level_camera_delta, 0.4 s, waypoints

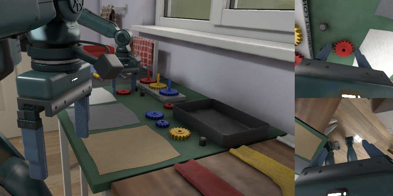R -118 198 346, 0 100 0, -23 0 -97, 110. L -86 309 1015, 0 100 0, -90 -1 -44, 73. Base. Camera 327, 1 32 95, 100 -3 0

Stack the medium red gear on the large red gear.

R500500500 L500503500500500500500
